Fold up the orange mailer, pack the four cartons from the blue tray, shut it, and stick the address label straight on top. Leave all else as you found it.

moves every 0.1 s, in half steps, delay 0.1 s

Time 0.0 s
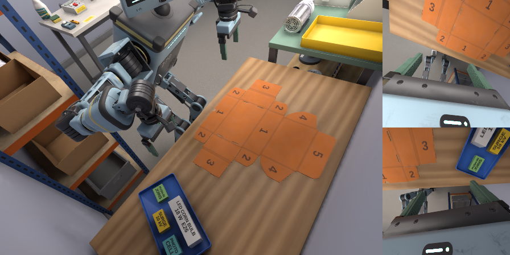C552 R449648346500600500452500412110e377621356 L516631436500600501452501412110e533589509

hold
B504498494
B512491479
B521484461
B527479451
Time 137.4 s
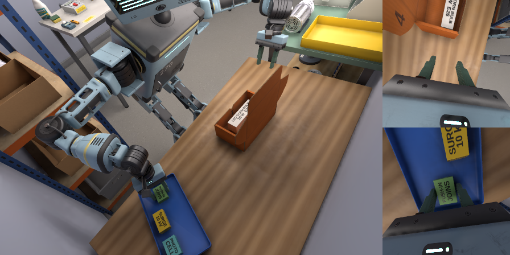C552 R433694316510598481412500453048e356625352 L550657435477594474425500566050e563617526

hold
R500500500500500500497
hold
R500500500500500500497
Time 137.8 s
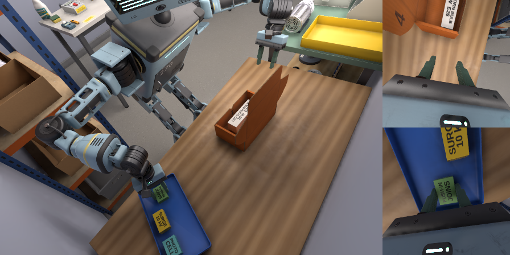C552 R433694316510598482412500453041e356625352 L550657435477594474425500566050e563617526

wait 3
R503462501
R506428504500498500500
R521426518500496500500
R540444531500494500500
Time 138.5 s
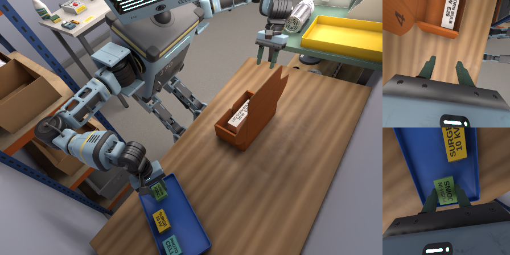C552 R434686316510598482412500452041e355624353 L550657435477594474425500566050e563617526

R562464546500490500500
R578478560500488500500
R585484568500488500500
R587488569500486500500e577492465
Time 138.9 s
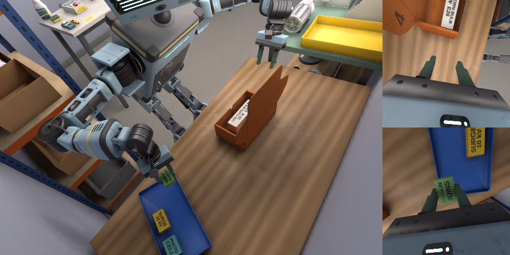C552 R446677326512598482416500446041e363624348 L550657435477594474425500566050e563617526

R589488569500486500500
R588486567500486500500
R587488568500486500500
R587488568500486500500e595490482
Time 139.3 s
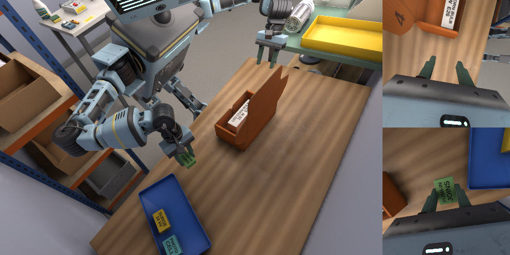C552 R468673343513598483423500437041e386622340 L550657435477594474425500566050e563617526

R587486568502486499500e602486490
R588486567502488499500e600488495
R590488564500488500500
R592492559500490500500
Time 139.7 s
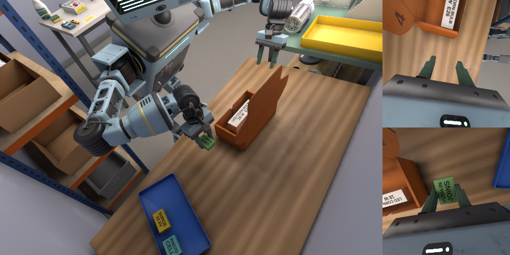C552 R485671356514598485428500430041e403620338 L550657435477594474425500566050e563617526

R600496550501494497500
R603498541499496498500
R596500533e595494531
R585502526e579492532
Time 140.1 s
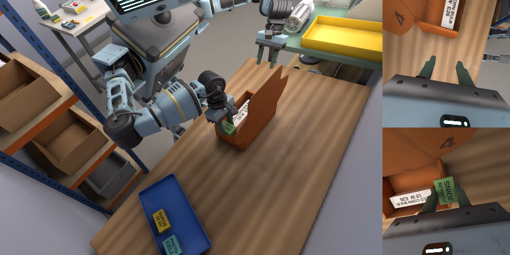C552 R506670368515598486432500426041e427620342 L550657435477594474425500566050e563617526

R558502516
R532500508
R511502502502500499500
hold
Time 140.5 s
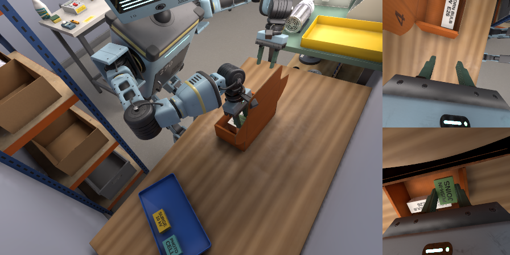C552 R520670372515598485432499426041e440619348 L550657435477594474425500566050e563617526

R499500498
hold
hold
R498530501500498500500
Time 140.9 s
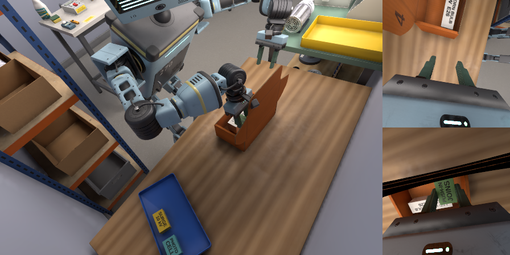C552 R520670372516598486432500426041e440619348 L550657435477594474425500566050e563617526

R499562503
R499574503
R500568500
R500562500e503522501
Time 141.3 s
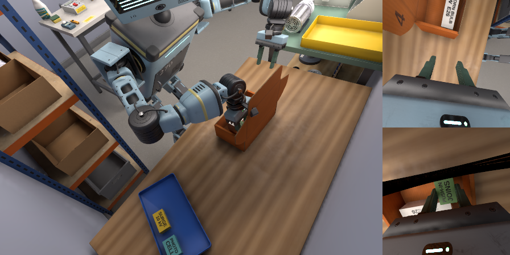C552 R520685372516598486433500426041e440627348 L550657435477594474425500566050e563617526

R500554500e503520501
R500542500
R498530501500500500509
R500514500
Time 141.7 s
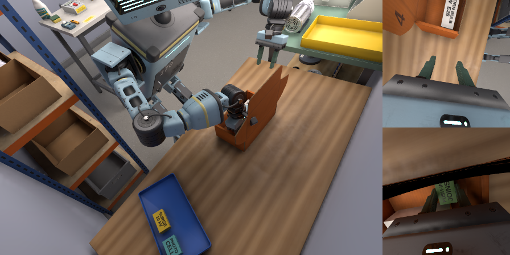C552 R520694372516598486433500426041e441630348 L550657435477594474425500566050e563617526

hold
hold
hold
R500506500
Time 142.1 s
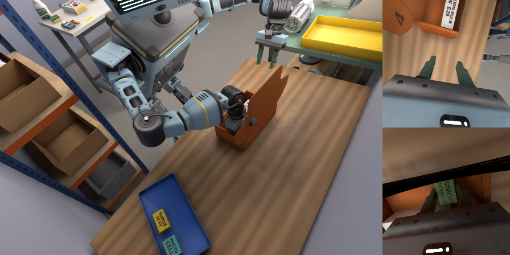C552 R520695372516598486433500426050e441631348 L550657435477594474425500566050e563617526

hold
hold
R500452500
R498404501
R489392504e489442493
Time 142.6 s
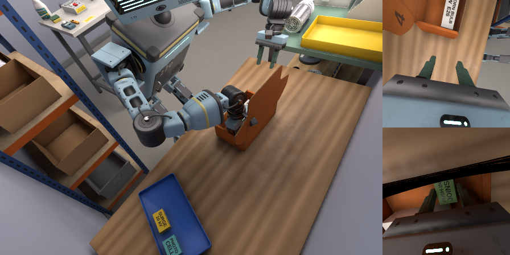C552 R520691372515598486433500426050e440629348 L550657435477594474425500566050e563617526

R473408507
R451428504
R429452497
R416474478
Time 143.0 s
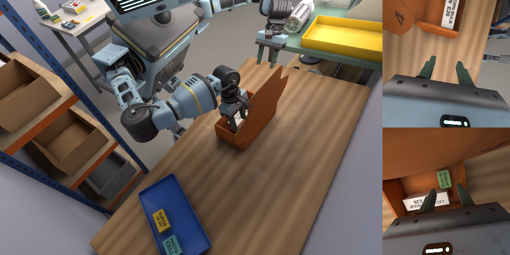C552 R514670373516598486433500426050e435619346 L550657435477594474425500566050e563617526

R411488456
R415496436e394498475
R419500424e395498483
R422502419498500501500
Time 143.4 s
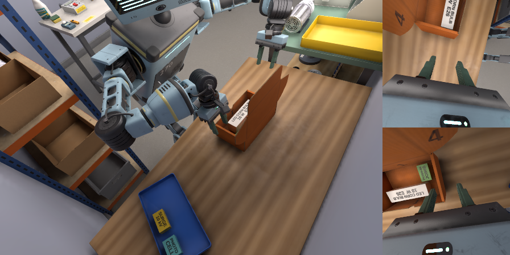C552 R493666362516598486433501426050e410618339 L550657435477594474425500566050e563616526

R423502417
R425500416
R427502415500502500500
R428506415500506500500
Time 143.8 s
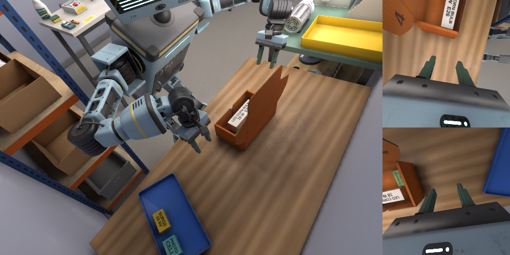C552 R476667344516598486433500426050e388621340 L550657435477594474425500566050e563617526

R430512414501510502500
R432516411501516502500
R433518411500518500500
R435518410498518501500
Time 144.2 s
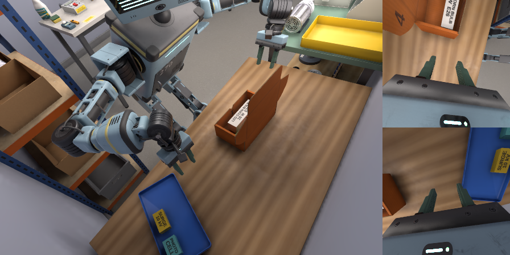C552 R461670324514598485427501432050e374623343 L550657435477594474425500566050e563617526

R435518410498520501500
R435518410500520500500
R436518412500520500500
R440518419500518500500
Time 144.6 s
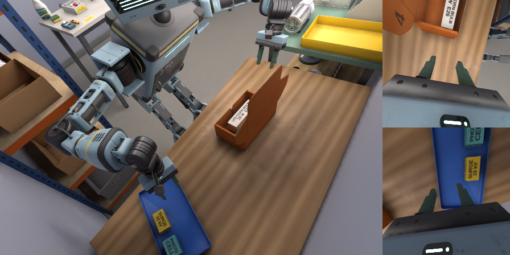C552 R446674304512598483418501443050e368624346 L550657435477594474425500566050e563617526

R448516429498514501500
R464510451498510501500
R481504475e496494501 Le502500499
R492502490500502500500
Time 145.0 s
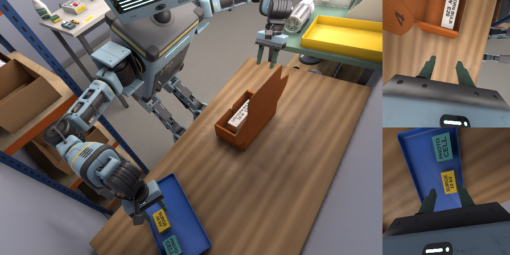C552 R437677292510598482413500451050e367624346 L550657435477594474425500566050e563617526

hold
hold
hold
hold
R502528499
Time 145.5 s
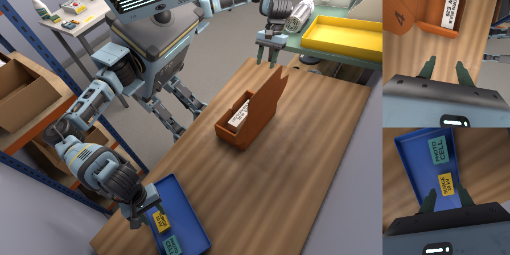C552 R436677290510598482412500452050e367623346 L550657435477594474425500566050e563617526

R502554499500502500500
R502560499
R502552499
R503544501
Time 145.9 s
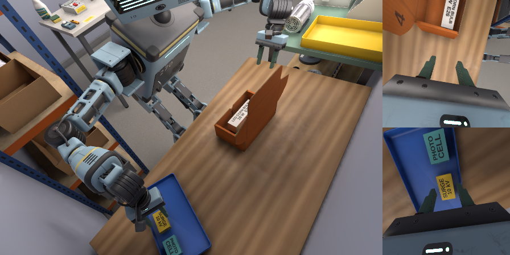C552 R436687290510598482412500453050e368626346 L550657435477594474425500566050e563617526

R503538501
R500522500
hold
R500500500
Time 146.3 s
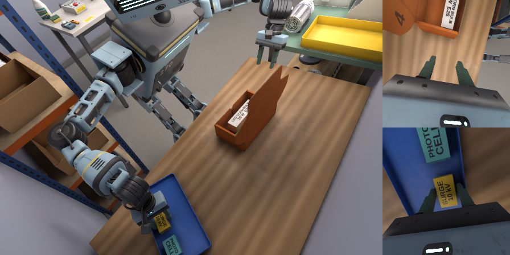C552 R437694290510598482412500453050e369627345 L550657435477594474425500566050e563617526

R500500500499500498497
hold
R500500500500500500497
hold
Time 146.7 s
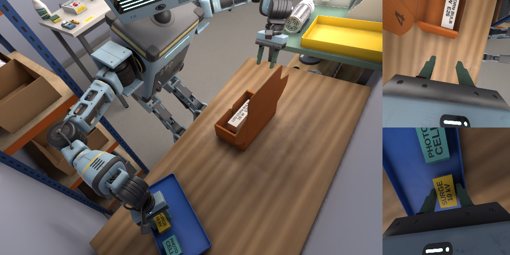C552 R436694290511598482412501453047e368627346 L550657435477594474425500566050e563617526

R500500500500500500497
hold
R500500500500500500497
hold
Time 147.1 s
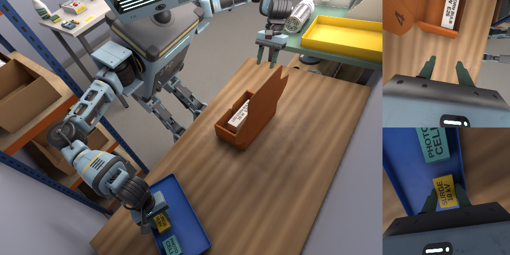C552 R436694290510598482412501453042e368627346 L550657435477594474425500566050e563617526

R500500500500500500497
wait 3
R503460501
R507424508
R518422528500498500500
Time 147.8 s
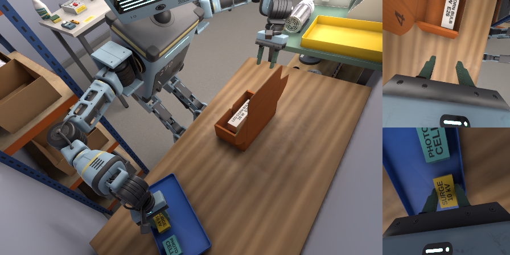C552 R437688290511598482412501453039e368625346 L550657435477594474425500566050e563617526

R533440548501496502500
R549460568501494502500
R563474584500492500500e514490493
R568480593500492500500e523486488
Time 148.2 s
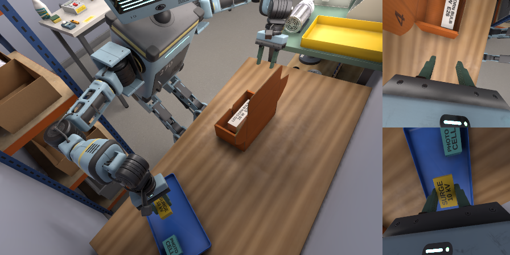C552 R444677300510598482413500450039e368624345 L550657435477594474425500566050e563617526

R568480595500492500500
R568482595500492500500
R568482593500492500500
R570484592502492499500
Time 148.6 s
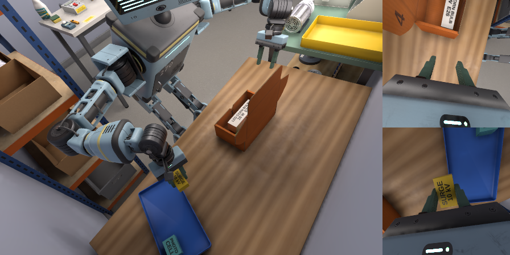C552 R459672321511598482416500445039e375622343 L550657435477594474425500566050e563617526

R572486594502492499500
R575492590500492500500e580490485
R577496590500492500500e592488490
R579498587502492499500e595492495
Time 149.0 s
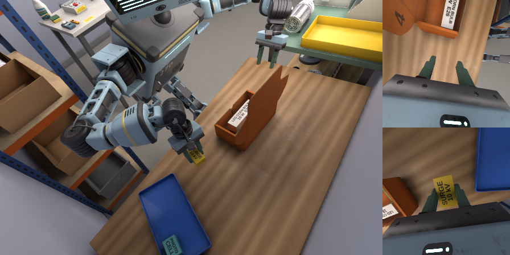C552 R475670342513598483420500440039e391621339 L550657435477594474425500566050e563617526

R579500587502492499500e597494500
R582500584500492500500e606496508
R586500578500492500500e609498516
R592500572500492500500e610496526
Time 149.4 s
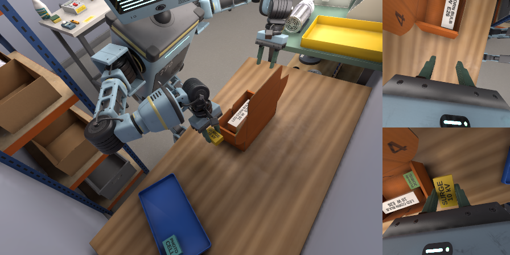C552 R495670363513598484424500435039e419619340 L550657435477594474425500566050e563617526

R595498569502492499500e607494533
R597500566501492497500e603496541
R599504566499492498500e604500551
R600500565500492500500e600498559
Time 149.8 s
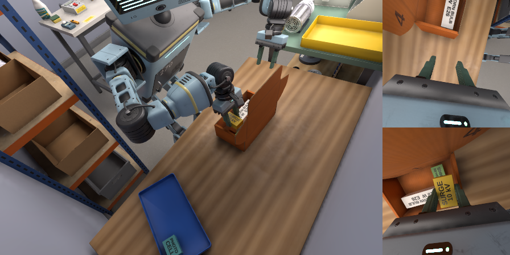C552 R513670376514598485427500431039e437618346 L550657435477594474425500566050e563617526

R598502564500492500500e594500565
R590502558499492498500e578502562
R579500551501494497500e568500561
R554500534500496500500e545504546
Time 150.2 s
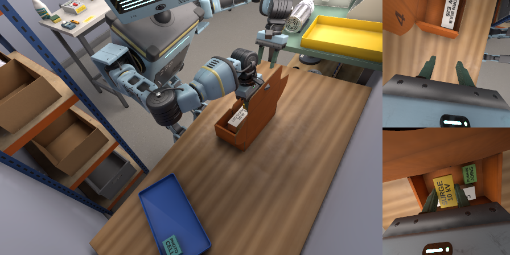C552 R536670392515598486432500427039e461619364 L550657435477594474425500566050e563617526

R531498517499496498500e524498526
R510502505e506502506
hold
R499500498
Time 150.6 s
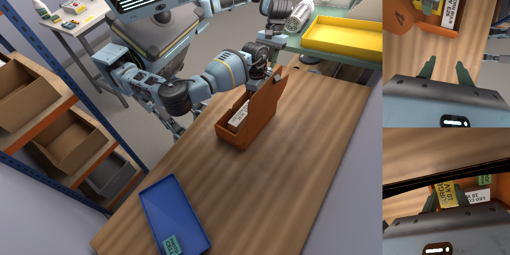C552 R542670396516598486434500425039e465618367 L550657435477594474425500566050e563617526

hold
hold
hold
R502532499500502500500
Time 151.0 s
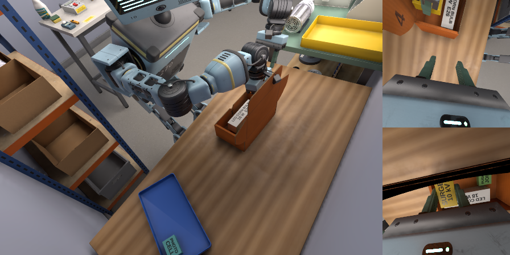C552 R542670396516598486434500425039e464619367 L550657435477594474425500566050e563617526

R503562497500504500500
R501574497
R500568500
R500562500e504528505
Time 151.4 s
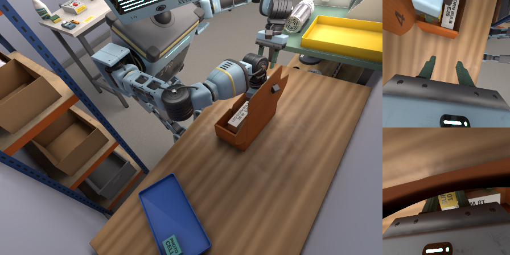C552 R543685395516598486432500426039e465627367 L550657435477594474425500566050e563617526

R500554500e501522504
R500542500e498520501
R498530501500500500509e501516502
R500514500
